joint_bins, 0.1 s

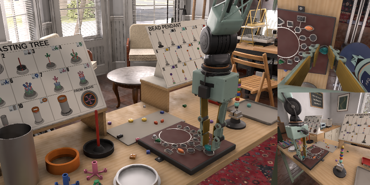R joints 30 22 127 0 31 60, 521 -285 66, 0 0 -100, -100 1 0, 31. Torso joints 33. Base. Camera 7 457 559, 72 -60 -34, -65 -76 -2

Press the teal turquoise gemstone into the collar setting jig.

128 129 128 128 127 128 32 128 128 128 128
